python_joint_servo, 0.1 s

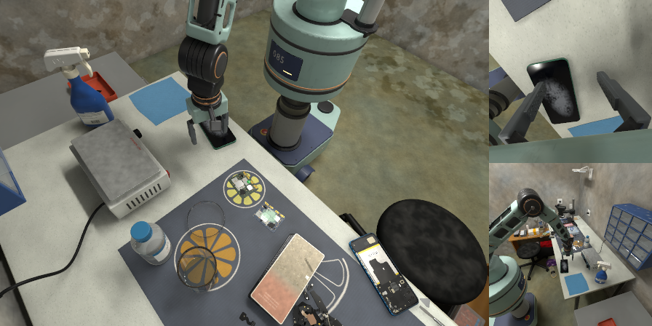R joints -3 49 10 104 -16 28 -54, 558 98 37, 0 0 -100, 98 -21 0, 80. Torso joints 128. Camera 805 465 579, -40 -37 -84, -74 66 7
arm.servo_j([-0.051, 0.853, 0.174, 1.821, -0.282, 0.492, -0.945])
arm.gripper.move(0.080)
torso.move(0.128)

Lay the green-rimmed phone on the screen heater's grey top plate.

arm.servo_j([-0.022, 0.821, 0.165, 1.910, -0.294, 0.433, -0.957])
